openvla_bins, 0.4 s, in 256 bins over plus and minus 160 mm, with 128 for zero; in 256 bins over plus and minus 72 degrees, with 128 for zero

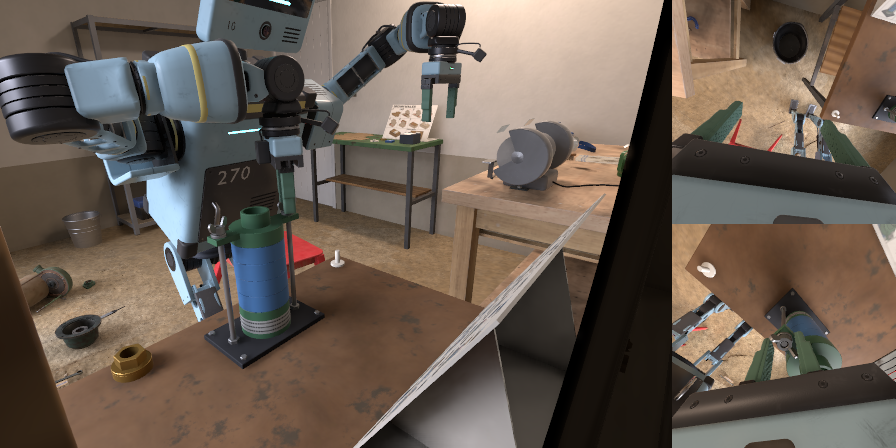R -87 -37 679, 4 94 33, 30 31 -90, 31. L 257 -272 942, 2 94 34, -68 27 -68, 110. Base. Camera 422, -2 -94 -34

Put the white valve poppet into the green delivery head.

128 116 125 128 128 128 71 128 128 128 128 128 128 255 128 128 128
